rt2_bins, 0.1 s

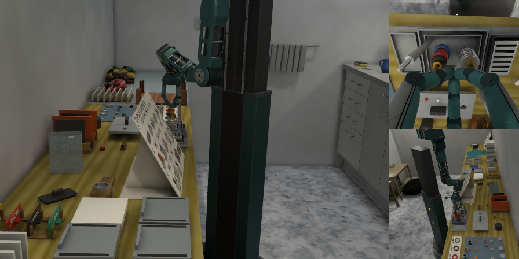R -19 -290 148, 0 0 -100, 96 26 0, 4, tips 0 -11 152, 8 5 152, -9 5 151. Base. Camera 1470 1143 620, -72 -63 -27, -66 75 3

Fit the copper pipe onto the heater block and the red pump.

0 128 128 128 128 128 128 207 128 128 128 128 128 128 128 128 128 128 128 128
